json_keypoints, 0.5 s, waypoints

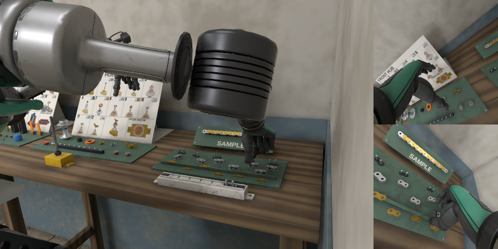R 532 -427 38, -1 0 -100, 100 -7 -1, 9, tips 18 30 107, 17 64 108, 7 44 74, -10 40 66, -22 39 59. L 589 24 223, 0 0 -100, -100 0 0, 96, tips 15 12 123, 21 -106 124, 4 -106 125, -13 -107 122, -28 -104 102. Base. Camera -210 -598 370, 86 43 -28, 43 -90 -6
{"right": {"points": [532.9, -427.5, 158.0, 517.6, -426.4, 38.1, 546.9, -428.4, 37.9], "thumb": [17.8, 29.7, 106.5], "index": [17.5, 64.4, 108.1], "middle": [6.5, 43.6, 73.9], "ring": [-9.8, 40.4, 65.8], "little": [-21.5, 39.4, 59.5]}, "left": {"points": [589.4, 24.1, 343.4, 531.4, 24.2, 223.3, 647.4, 24.3, 223.4], "thumb": [15.0, 12.0, 123.1], "index": [21.1, -105.7, 124.2], "middle": [3.9, -106.2, 125.3], "ring": [-12.6, -106.9, 121.5], "little": [-28.1, -104.4, 102.2]}, "base": [0.0, 0.0, 0.000]}

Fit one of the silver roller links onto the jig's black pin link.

{"right": {"points": [565.5, -433.5, 143.2, 550.7, -433.1, 23.2, 580.1, -435.5, 23.2], "thumb": [17.8, 29.6, 106.5], "index": [17.6, 64.4, 108.2], "middle": [6.5, 43.1, 74.0], "ring": [-9.9, 40.4, 65.9], "little": [-21.4, 39.4, 59.5]}, "left": {"points": [589.4, 24.3, 343.0, 531.3, 24.3, 223.0, 647.3, 24.4, 222.9]}, "base": [-0.1, 0.1, 0.000]}
